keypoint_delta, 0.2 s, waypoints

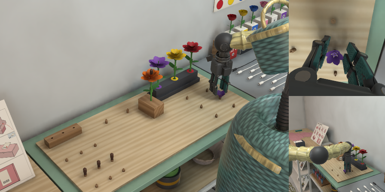R 340 1067 1612, 0 100 0, 92 0 38, 41. Base. Camera 1126, 0 57 82, 100 0 0

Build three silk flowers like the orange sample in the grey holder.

R498480500506499502495499497 B500500500
